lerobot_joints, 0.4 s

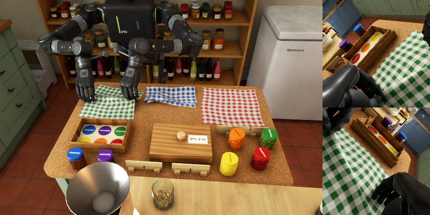R joints 86 33 -72 97 51 -76 50, 600 -98 876, 4 1 -100, 98 21 4, 31, tips 15 24 124, 21 70 125, 4 70 125, -13 71 122, -28 73 109. L joints 90 28 -69 87 58 -77 38, 629 88 911, 1 0 -100, -96 29 -1, 0, tips 16 -49 119, 22 -53 125, 4 -52 124, -13 -48 122, -28 -50 109. Torso joints 191. Base. Camera 1470 339 1590, -75 -10 -66, -10 99 -3
{"right_j1.pos": 86.3, "right_j2.pos": 33.2, "right_j3.pos": -72.0, "right_j4.pos": 97.4, "right_j5.pos": 51.1, "right_j6.pos": -76.5, "right_j7.pos": 49.9, "right_grip.pos": 33, "right_thumb_x.pos": 15.0, "right_thumb_y.pos": 23.6, "right_thumb_z.pos": 124.3, "right_index_x.pos": 20.9, "right_index_y.pos": 70.0, "right_index_z.pos": 125.2, "right_middle_x.pos": 3.9, "right_middle_y.pos": 69.9, "right_middle_z.pos": 125.3, "right_ring_x.pos": -12.5, "right_ring_y.pos": 70.8, "right_ring_z.pos": 121.6, "right_little_x.pos": -27.6, "right_little_y.pos": 72.9, "right_little_z.pos": 108.9, "left_j1.pos": 89.7, "left_j2.pos": 28.2, "left_j3.pos": -68.6, "left_j4.pos": 86.6, "left_j5.pos": 57.6, "left_j6.pos": -76.8, "left_j7.pos": 38.2, "left_grip.pos": 0, "left_thumb_x.pos": 15.9, "left_thumb_y.pos": -49.2, "left_thumb_z.pos": 119.5, "left_index_x.pos": 22.2, "left_index_y.pos": -53.3, "left_index_z.pos": 125.1, "left_middle_x.pos": 4.1, "left_middle_y.pos": -51.7, "left_middle_z.pos": 124.0, "left_ring_x.pos": -12.6, "left_ring_y.pos": -47.9, "left_ring_z.pos": 121.9, "left_little_x.pos": -27.6, "left_little_y.pos": -50.5, "left_little_z.pos": 109.5, "t1.pos": 191.0, "forward.pos": 0.0, "left.pos": 0.0, "turn_left.pos": 0.0}

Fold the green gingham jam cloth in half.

{"right_j1.pos": 86.6, "right_j2.pos": 33.2, "right_j3.pos": -71.8, "right_j4.pos": 97.2, "right_j5.pos": 51.5, "right_j6.pos": -76.6, "right_j7.pos": 49.6, "right_grip.pos": 33, "right_thumb_x.pos": 15.5, "right_thumb_y.pos": 23.5, "right_thumb_z.pos": 124.6, "right_index_x.pos": 20.8, "right_index_y.pos": 70.0, "right_index_z.pos": 125.2, "right_middle_x.pos": 3.9, "right_middle_y.pos": 69.1, "right_middle_z.pos": 124.8, "right_ring_x.pos": -12.5, "right_ring_y.pos": 71.0, "right_ring_z.pos": 121.7, "right_little_x.pos": -27.6, "right_little_y.pos": 73.2, "right_little_z.pos": 108.7, "left_j1.pos": 89.7, "left_j2.pos": 28.2, "left_j3.pos": -68.6, "left_j4.pos": 86.6, "left_j5.pos": 57.6, "left_j6.pos": -76.8, "left_j7.pos": 38.2, "left_grip.pos": 0, "left_thumb_x.pos": 18.1, "left_thumb_y.pos": -64.5, "left_thumb_z.pos": 111.1, "left_index_x.pos": 20.1, "left_index_y.pos": -38.6, "left_index_z.pos": 118.0, "left_middle_x.pos": 4.7, "left_middle_y.pos": -45.7, "left_middle_z.pos": 120.9, "left_ring_x.pos": -12.6, "left_ring_y.pos": -47.8, "left_ring_z.pos": 121.9, "left_little_x.pos": -27.6, "left_little_y.pos": -50.4, "left_little_z.pos": 109.5, "t1.pos": 191.0, "forward.pos": 0.0, "left.pos": 0.1, "turn_left.pos": 0.0}
